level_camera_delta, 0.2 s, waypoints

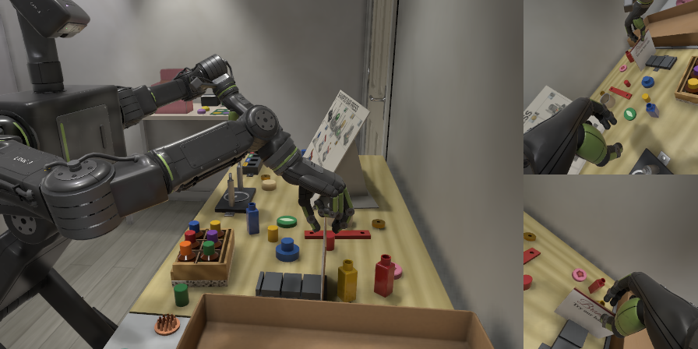R 109 337 674, 10 99 -3, 98 -10 -14, 20, tips 15 29 124, 24 64 126, 7 65 125, -10 40 66, -22 39 60. L -51 282 1053, 0 100 1, -87 0 50, 32, tips 15 -23 125, 24 -70 126, 6 -70 125, -10 -41 66, -21 -39 60. Base. Camera 1306, -1 33 94, 100 3 0

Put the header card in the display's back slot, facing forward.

R500515500501500500490t500508499i500496499m500496499r500500499l500500500 L500500500500500500501t500500500i500499500m500499500r500500500l500500500 B500500500
